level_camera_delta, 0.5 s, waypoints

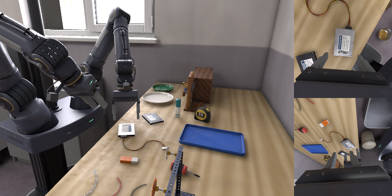R -170 270 639, 42 82 37, -84 21 50, 42. L -95 407 818, 3 97 -25, -100 1 -9, 95. Camera 451, 0 36 93, 100 0 0

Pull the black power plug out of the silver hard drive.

R565586541474443527500 L500500500
